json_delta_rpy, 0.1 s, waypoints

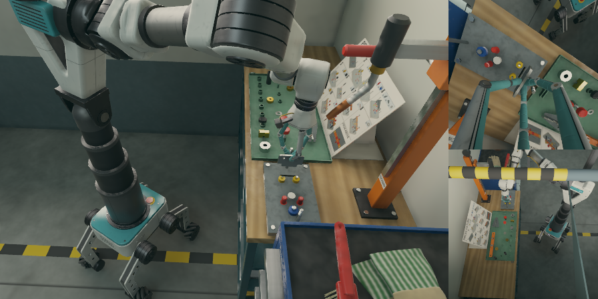R 245 -607 893, -1 0 -100, 87 49 -1, 1, tips 0 -9 199, 3 4 199, -5 4 198. Base. Camera -412 -741 1583, 60 35 -72, 52 -86 2

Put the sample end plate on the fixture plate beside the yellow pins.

{"arm": {"position": {"x": 0.8, "y": -4.3, "z": -36.1}, "rotation": {"roll": -0.1, "pitch": -0.6, "yaw": 0.5}, "grip": 0.08, "thumb": {"thumb_x": 0.0, "thumb_y": 17.1, "thumb_z": -6.5}, "index": {"index_x": -18.3, "index_y": -12.9, "index_z": -9.6}, "middle": {"middle_x": 17.3, "middle_y": -11.8, "middle_z": -8.8}}, "base": {"forward": 0.1, "left": 0.2, "turn_left": 0.0}}
